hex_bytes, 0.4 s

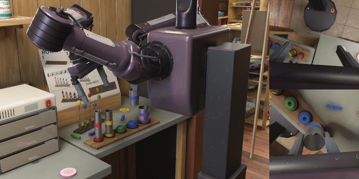R -7 480 1538, 0 100 1, -15 -1 99, 46. L -141 352 1149, 37 93 5, -54 26 -80, 110. Base. Camera 654, 0 29 96, 100 1 0

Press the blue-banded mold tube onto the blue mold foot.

8C6669AB3800800800AB87FA80B7FF800800800000800800800
